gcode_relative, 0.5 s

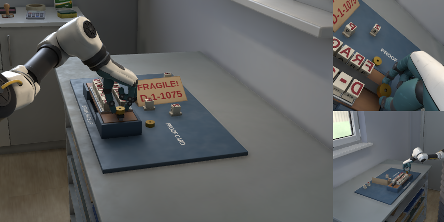R 345 -403 87, 0 0 -100, 77 -64 0, 11, tips 11 28 125, 20 62 126, 7 45 69, -10 42 61, -22 40 56. Base. Camera -491 -1035 548, 79 46 -41, 53 -85 5

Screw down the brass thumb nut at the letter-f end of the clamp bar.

G91 G1 X0.0 Y0.0 Z0.0 A0.0 B0.0 C0.0 S17.8
M100 (thumb) -1.2 -15.6 2.2
M100 (index) -3.1 14.4 3.0
